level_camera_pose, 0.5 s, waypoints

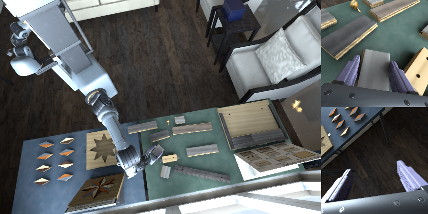R -992 989 767, 2 82 -57, -94 20 26, 94. L -68 1300 220, 54 61 58, 73 0 -68, 62. Base. Camera 1331, -3 91 41, 100 4 0
R252747442502582443406520526094 L483825305554561558573500432062 B500500500

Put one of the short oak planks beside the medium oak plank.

L483812305554561558573500432053
